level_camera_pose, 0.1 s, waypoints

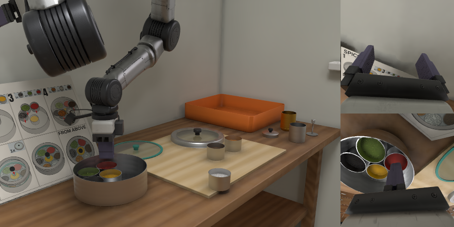R -174 352 920, 0 100 0, 0 0 100, 0. L -389 -11 932, -84 27 47, 46 -12 88, 94. Base. Camera 429, 0 25 97, 100 0 0
R456588480500600500500500600000 L403497483416527547546488588094 B500500500

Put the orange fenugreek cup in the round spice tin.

R460578482500600500500500600000
